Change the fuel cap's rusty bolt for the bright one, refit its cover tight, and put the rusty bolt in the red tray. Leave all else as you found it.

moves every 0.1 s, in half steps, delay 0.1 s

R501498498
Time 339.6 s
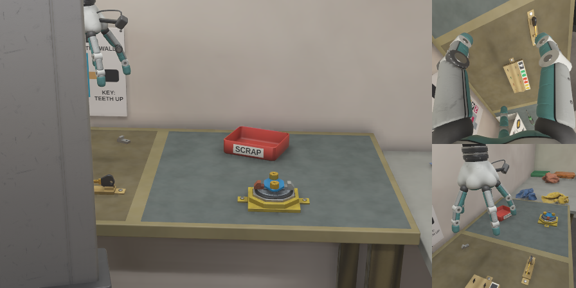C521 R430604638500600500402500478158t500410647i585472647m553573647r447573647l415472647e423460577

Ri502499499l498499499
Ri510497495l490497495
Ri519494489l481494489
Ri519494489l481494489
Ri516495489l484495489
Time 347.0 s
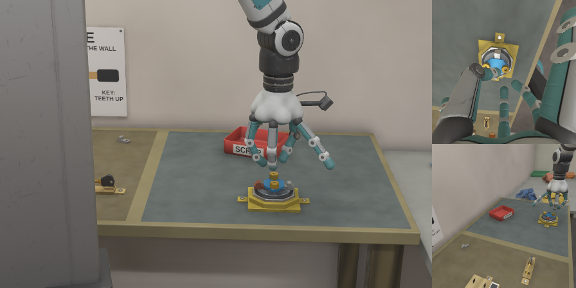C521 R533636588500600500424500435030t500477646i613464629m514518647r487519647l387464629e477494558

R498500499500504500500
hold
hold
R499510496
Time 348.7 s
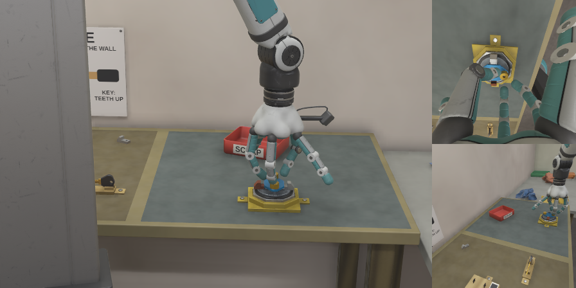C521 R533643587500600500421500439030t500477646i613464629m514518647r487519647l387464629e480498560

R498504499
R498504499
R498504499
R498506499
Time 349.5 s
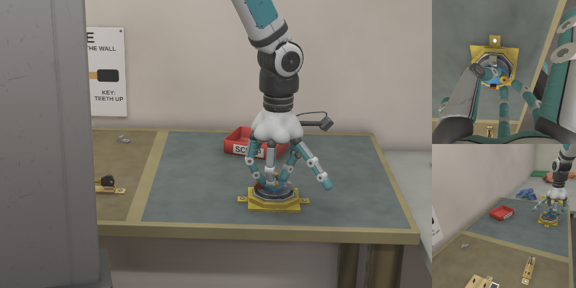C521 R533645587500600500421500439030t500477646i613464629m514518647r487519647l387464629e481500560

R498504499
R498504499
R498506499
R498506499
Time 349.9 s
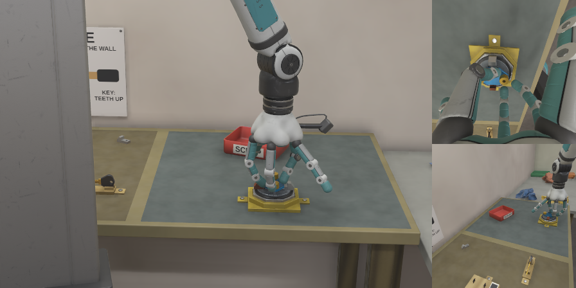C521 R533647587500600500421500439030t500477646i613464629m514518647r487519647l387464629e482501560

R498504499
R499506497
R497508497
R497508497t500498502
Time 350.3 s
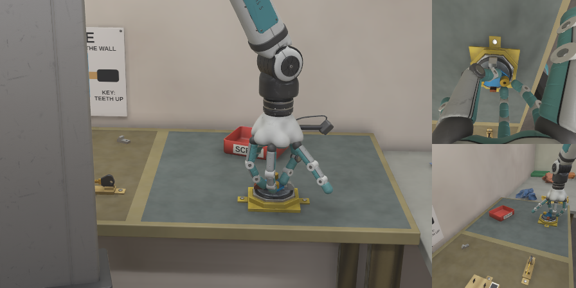C521 R534648588500600500421500439029t500479645i613464629m514518647r487519647l387464629e482501561

R498498499500500500500t500497502
R496498499t500496503
Rt500496502
hold
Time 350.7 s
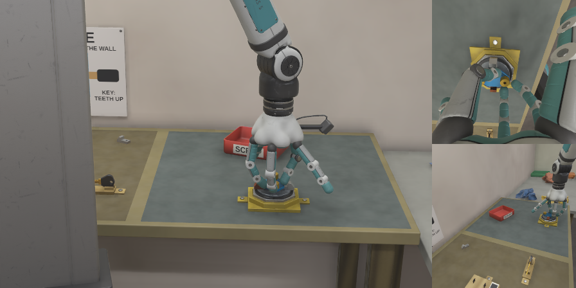C521 R534647588501600501421501439029t500478647i613464629m514518647r487519647l387464629e482501560

Rt500496501
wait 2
R497500497
R497498497t500498501m499499500r500499500
Rt500504501m497496500r502496500
Rt500505500r503495500
Rt500506500m497495500
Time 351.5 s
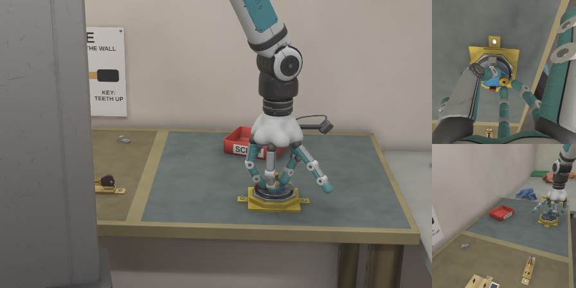C521 R533647587501600500421501439029t500477647i613464629m513518647r487518647l387464629e482501560

Rt500506500m496495500r504495500
Rt500501500m496495500r504495500
Rm496495499r501499499
Rt500506497i499500501m496496497r504495497l501500501
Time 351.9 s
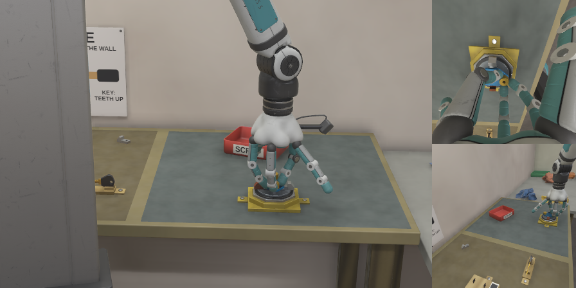C521 R533647587500600500421501439017t500484647i613464629m510513648r490514648l387464629e482501560

Rt500514492i495501504m493491492r507490492l505501504
Rt500519489i494502505m490487489r510486490l506502505
R499498502500498500500t500516490i494502505m491488490l506502505
R500500500500480500500t500517489i494502505m490487490r510486490l506502505
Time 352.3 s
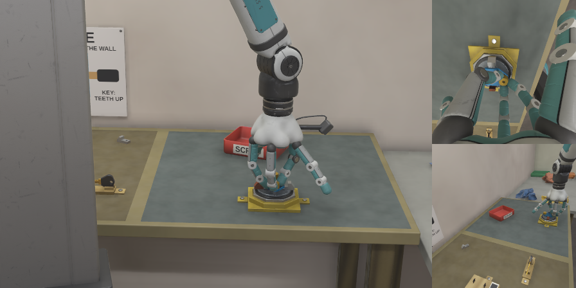C521 R533647587500600500421500439013t500485646i609464632m508511646r491512646l391464632e482501560

R498500499500454500500t500518489i494502505m489486490r510486490l506502505
R498500499500428500500i494502504m490486490l506502504
R497500501500408500500i494502504l506502504
R497500501500412500500i494502504r512486490l506502504
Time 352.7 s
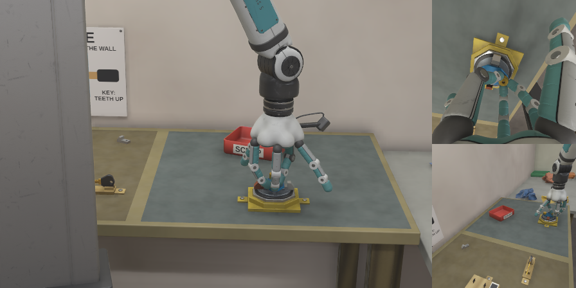C521 R533647587500600500444500417013t500486645i603467637m507512646r491511646l397467637e482501560

R498500499500432500500i493502504l507502504
R498500499500460500500i493502504m491485490r512486489l507502504
R498500499500484500500i493502504l507502504
Ri494502503m492485490l506502503
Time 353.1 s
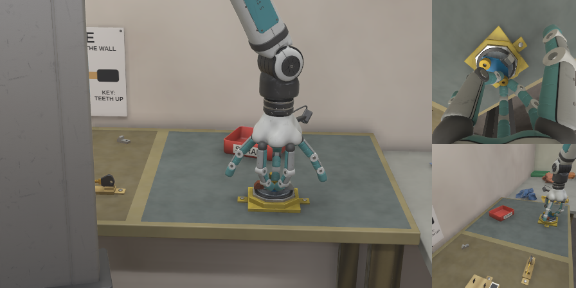C521 R533647587500600500491500400013t500486645i595469642m507512646r491512646l405469642e482501561

hold
Rt500517490m492486491r511487490
R498500499500482500500t500514492m493489493r509489492
R498498499500456500500t500512493m495491494r508491493
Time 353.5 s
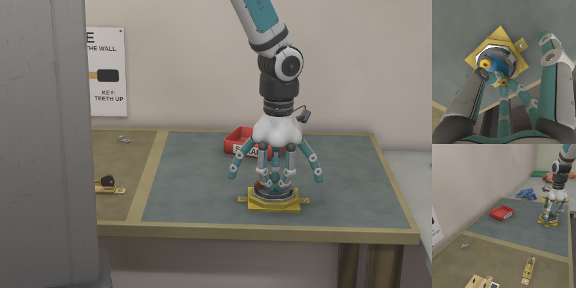C521 R533647587500600500493500400013t500486645i589471645m508511646r491512646l411471645e482501561

R498498499500430500500t500510494m496492495r507492494
R498498499500408500500t500509495r507493495
R498498499500398500500
R498498499500396500500t500508496m495493496
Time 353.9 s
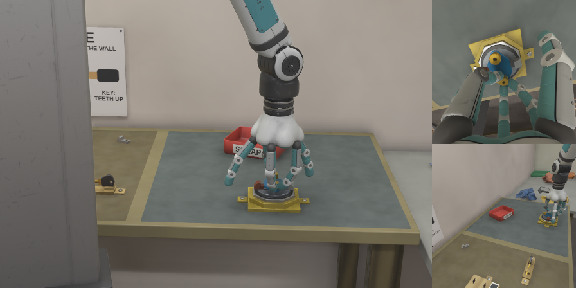C521 R533647587500600500540500408013t500485646i589471645m509512646r492512646l411471645e482501561

R498498499502396501500m496493496r506493496
R498498499502396501500t500507496m497494497r505494496
R498498499500396500500m497493496
R498498499500396500500
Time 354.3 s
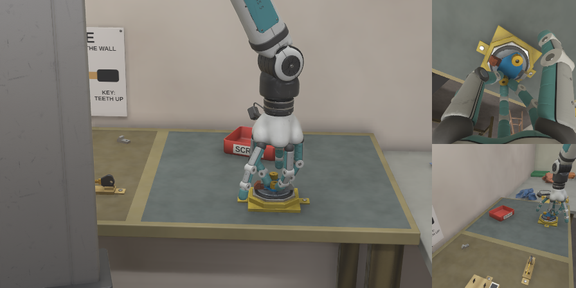C521 R533647587500600500593500463014t500485646i589471645m509512646r492512646l411471645e482501560

R498498499500396500500
R498498499500396500500
R498498499500396500500
R498498499500396500500
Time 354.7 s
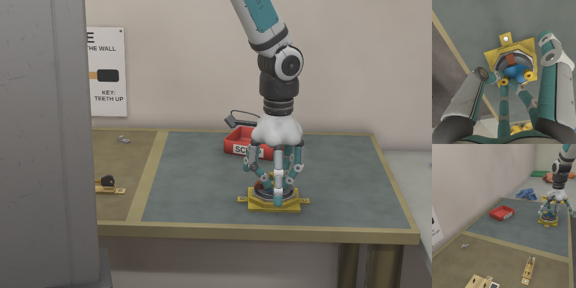C521 R533647587500600500592500539014t500485646i589471645m509511646r492512646l411471645e482501561

R498498499500396500500
R498498499500396500500t500508496m496495497
R499498497500396500500
R499498497500396500500
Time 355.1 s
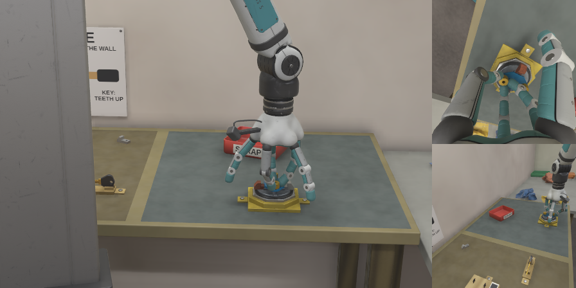C521 R533647587500600500538500592014t500485646i589471645m509511646r492512646l411471645e482501561

R498498499500396500500
R498498499500396500500
R498498499502396501500
R498498499502396501500
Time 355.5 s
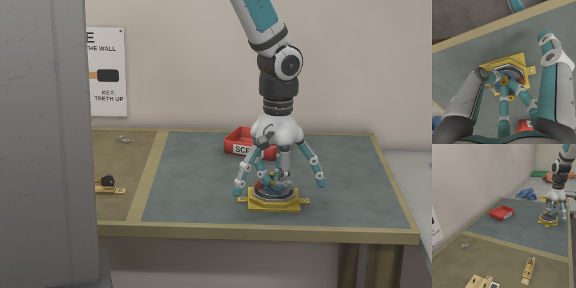C521 R533647587500600500462500593014t500485646i589471645m509512646r492512646l411471645e482501561

R498498499501396498500
R498498499501396498500
R498498499500396500500
R500498500500398500500
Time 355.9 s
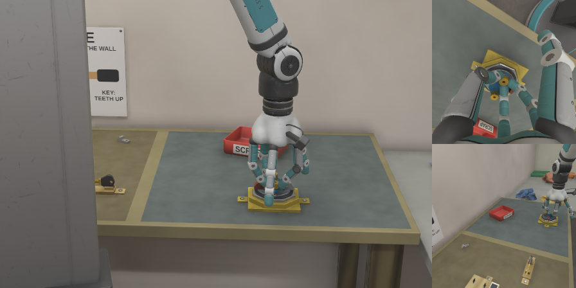C521 R533647587500600500408500540014t500485646i589471645m509512646r492512646l411471645e482501560

R500498500500412500500
R498498499500432500500
R498498499500460500500
R498498499501484498500
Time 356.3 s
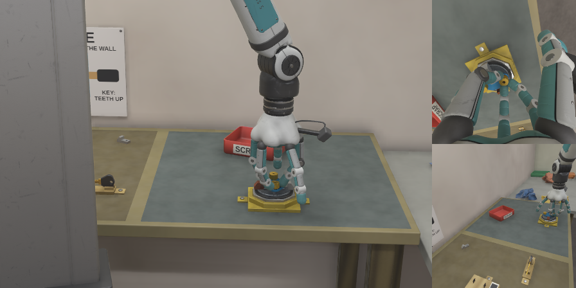C521 R533647587500600500403500476014t500485646i589471645m509512647r492512646l411471645e482501560

hold
hold
R498498499500504500500t500505498m498496498r504496498
R498498499500506500500t500501499m499499499r501499499
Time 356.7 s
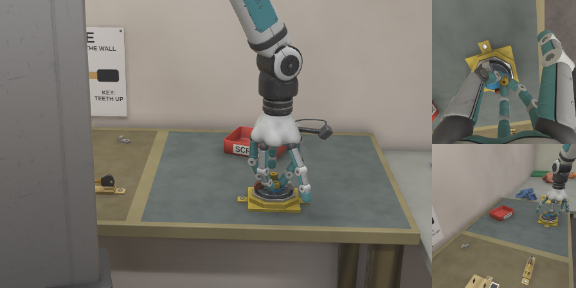C521 R533647587500600500405500469014t500485646i589471645m509512647r492512646l411471645e482501560

R498498499500512500500t500499500m500501500r500501500
R498498499500524500500m500501500r499501500
R500498500500554500500t500499500m500501500
R498498499500586500500m501501500r499501500
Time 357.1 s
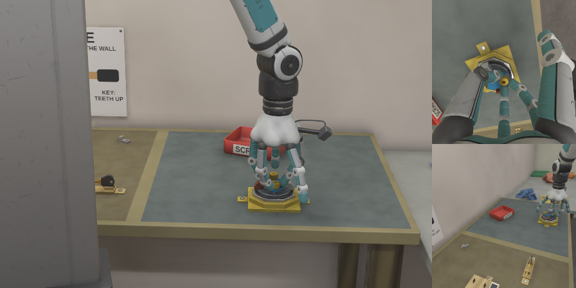C521 R533647587500600500402500479017t500483646i589471645m510513647r491514647l411471645e482501560

R498498499500602500500t500497499m502503499r498502499
R498498499500604500500
R498498499500604500500t500498500i506498497m502503500r498502500l494498497
R498500499500604500500i514495492l486495492
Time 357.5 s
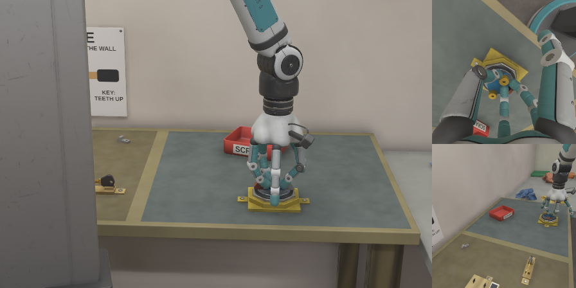C521 R533647587500600500412500547021t500481646i589471645m511515646r490515646l411471645e482501560

R498498499500604500500t500499501i516495491l484495491
R498498499500604500500i515495490l485495490
R498498499500604500500i511497491l489497491
R498498499500604500500i506498495l494498495
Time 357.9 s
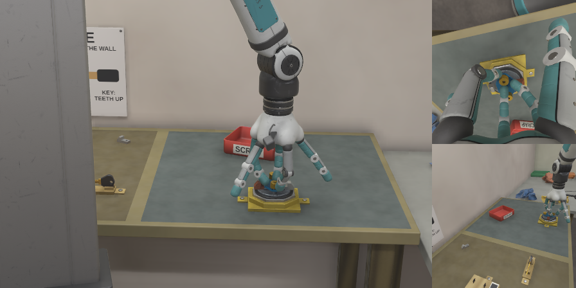C521 R533647587500600500470500595024t500480646i605466636m512516646r489516646l395466636e482501560

R498498499500604500500
R498498499500604500500i504499496l496499496
R498498499500604500500i504499496l496499496
R500498500500604500500
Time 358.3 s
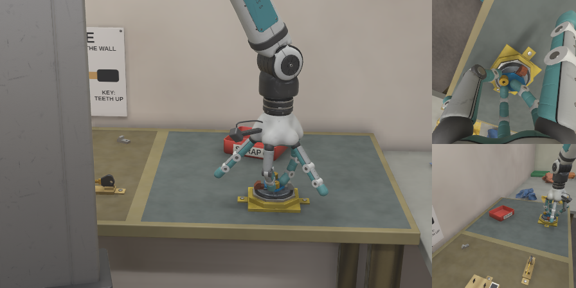C521 R533647587500600500546500589024t500480646i610464632m512516646r489516646l390464632e482501560

R500498500500604500500i502499498l498499498
R498500499500606500500
R498500499500606500500
R498498499500604500500i504499496l496499496
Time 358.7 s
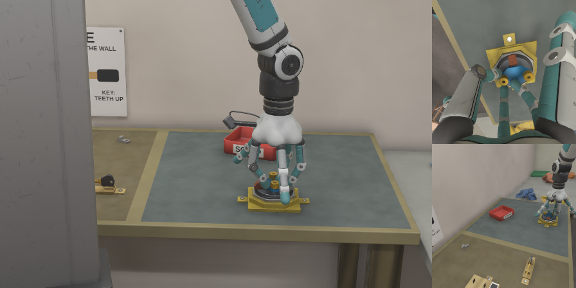C521 R533647587500600500595500530024t500480646i609464632m512516646r489516646l391464632e482501560

R498498499500604500500
R498498499500604500500
R498498499500604500500
R499498497500604500500
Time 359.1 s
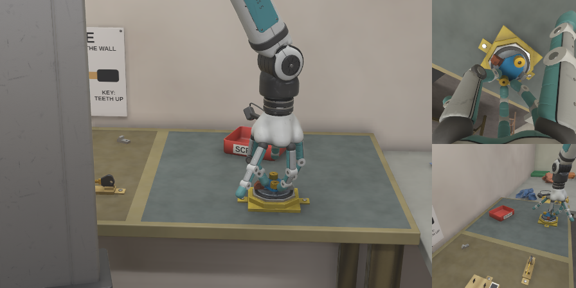C521 R533647587500600500589500454024t500480646i610464632m512516646r489516646l390464632e482501560

R499498497500604500500
R498498499500604500500
R498498499500604500500
R498498499498604499500
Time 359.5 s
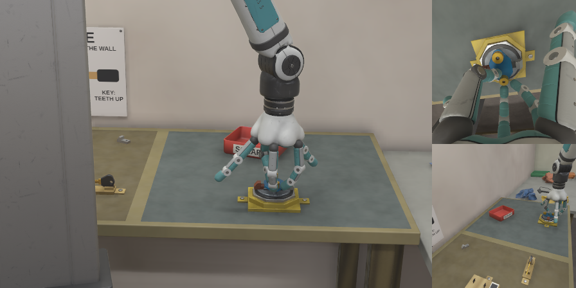C521 R533647587499600500531500405024t500480646i610465632m512516646r489516646l390464632e482501560

R498498499498604499500
R497498501501604498500
R498498499501604498500
R498498499500594500500t500502500i503499497m499499500r501498500l497499497
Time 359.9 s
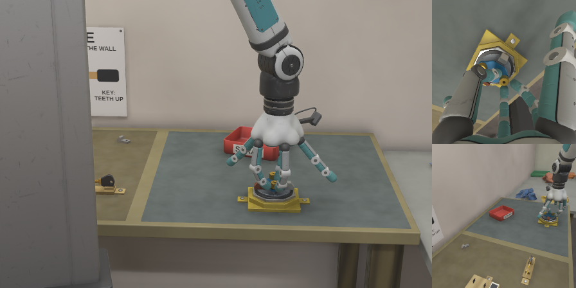C521 R533647587500600500455500411024t500480646i610465632m512516646r489516646l390464632e482501560

R498498499500554500500t500505500m497496500r502496500
R498500499500512500500
R498498499500490500500t500505500m497496500r503496500
R498498499500474500500m497496500r503496500
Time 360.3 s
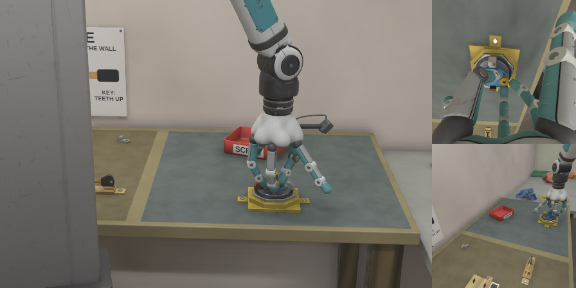C521 R533647587500600500422500437018t500483647i610464632m511514647r490514647l390464632e482501560

R498498499500442500500t500501499m499499499r501499499
R498498499500412500500t500504497i502499498m498497497r503497497l498499498
R498498499500398500500t500508496i499500501m496494496r504495496l501500501
R498496499500394500500t500509495i495501504m496493496r505494496l505501504
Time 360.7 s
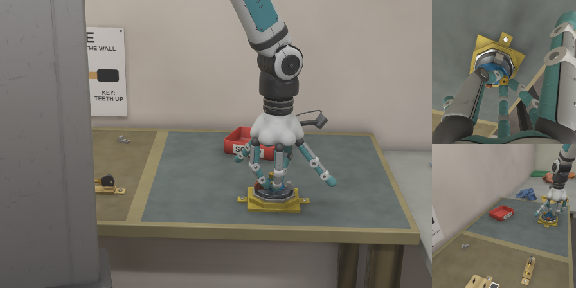C521 R533647587500600500453500411016t500484647i610464632m509513647r490513647l390464632e482501560

R498496499500394500500i493502505l507502505
R498496499500396500500i493502505l507502505
R499496497502396501500i494502505r505494496l506502505
R499496497502396501500i494502504l506502504
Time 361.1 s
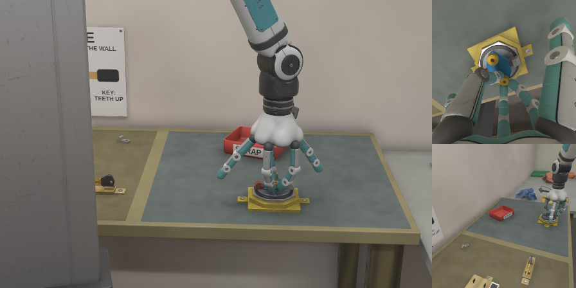C521 R533647587500600500530500405014t500486646i603466637m509513646r490512646l397466637e482501561

R498496499501396498500i494502504l506502504
R498496499501396498500
R500496500500396500500i496502502l504502502
R500496500500396500500i496502502l504502502
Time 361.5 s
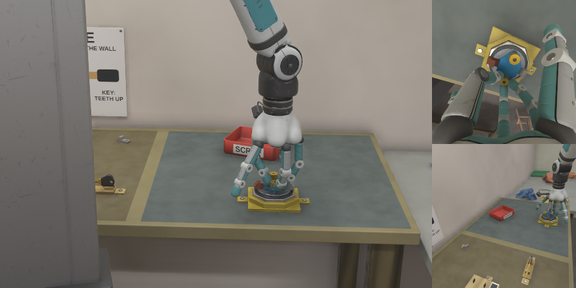C521 R533647587500600500588500453014t500485646i597468641m509513646r491512646l403468641e481500560

R498496499500396500500
R498496499500396500500i496501502m497493496r506495496l504501502
R498496499500396500500i496501502l504501502
R498496499500396500500
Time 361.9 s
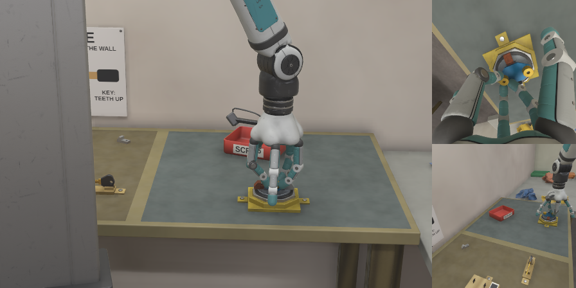C521 R533647587500600500596500528014t500485646i593470643m509513646r490512646l407470643e482500560

R498496499500396500500
R498496499500394500500
R498496499500394500500
R498496499500396500500
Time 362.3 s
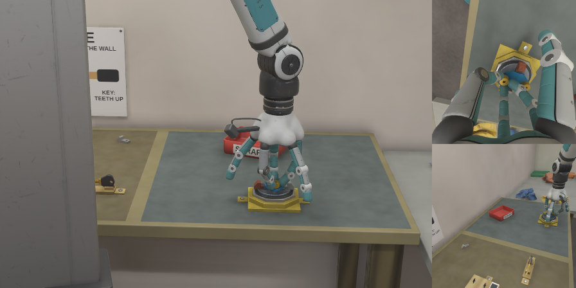C521 R533647587500600500548500588014t500485646i590471645m509512646r491512646l410471645e482500560

R498498499500396500500
R498496499500396500500
R498496499500396500500
R498496499501396498500
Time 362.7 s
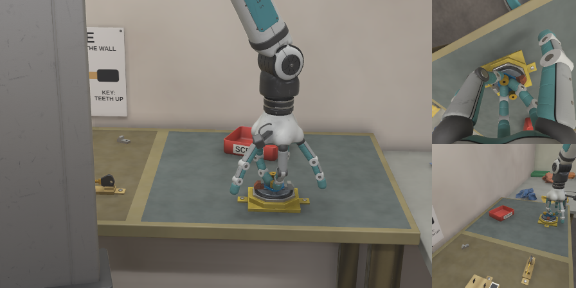C521 R533647587500600500472500596014t500485646i590471645m509512646r491512646l410471645e482501560

R498496499501396498500
R498496499500396500500
R498498499500396500500
R499498497500396500500
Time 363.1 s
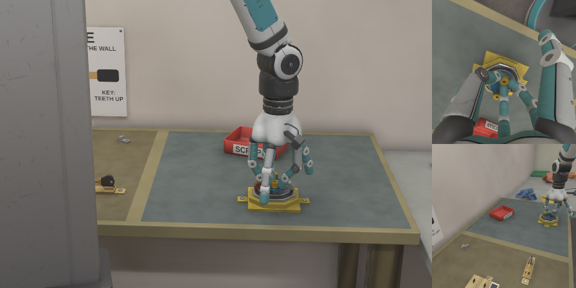C521 R533647587500600500413500549014t500485646i590471645m509512646r491512646l410471645e482500560

R499498497500396500500
R498498499500408500500
R498498499500446500500
hold
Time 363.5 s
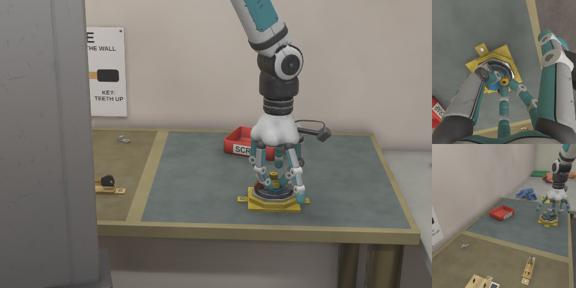C521 R533647587500600500403500477014t500485646i590471645m509512646r491512646l410471645e482501560

Rt500505497i499500500m498494497r503496497l501500500
Rt500505498
Rt500503498i500500499m499497498r502497498l500500499
R499496497500504500500t500501500i501500500m499499500r501499500l499500500
R498496499500508500500t500500499m500501500r500501500
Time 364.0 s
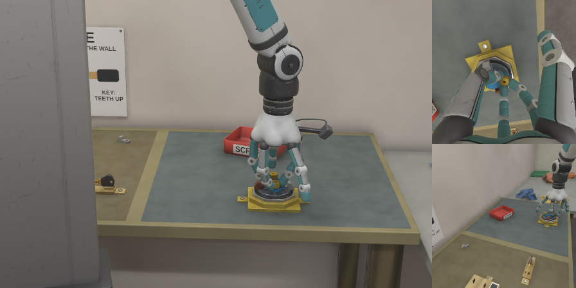C521 R533647587500600500405500470015t500485646i589471645m509512646r491512646l411471645e482501560

R498498499500512500500
R498498499500528500500t500499499m501501499
R499498497500562500500t500499500r499501500
R498498499501590498500t500497500m502503500r498503500
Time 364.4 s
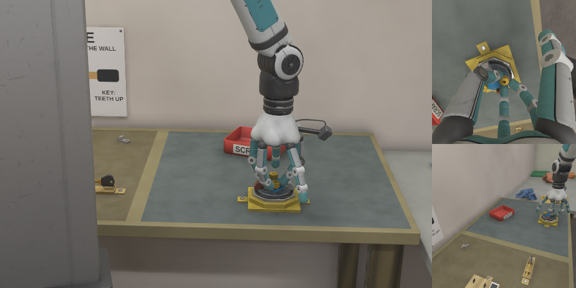C521 R533647587500600500402500481017t500484646i590471645m510514647r490514646l410471645e482501560

R498498499501602498500
R498498499500604500500i505498497l495498497
R498498499500604500500i513496492r499501500l487496492
R498498499500604500500t500499500i516495490l484495490
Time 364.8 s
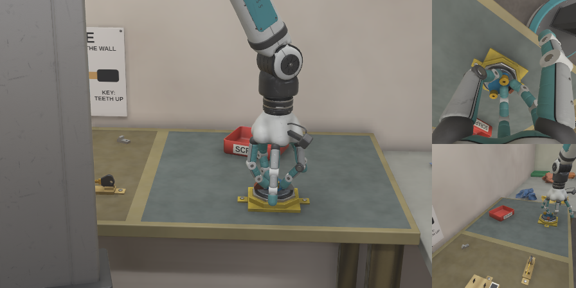C521 R533647587500600500414500551023t500481646i591471645m512516646r489516646l409471645e482500560

R498498499500604500500
R498498499500604500500i511496491l489496491
R498498499500604500500i508497493l492497493
R498498499500604500500
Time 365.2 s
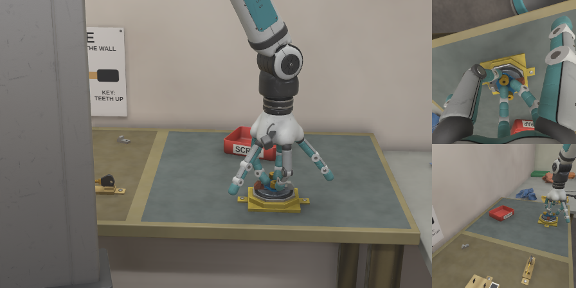C521 R533647587500600500474500597024t500480646i606466635m512516647r488516646l394466635e482500560

R498498499500604500500
R498498499500604500500
R498500499500604500500i501500499l499500499
R498500499500604500500
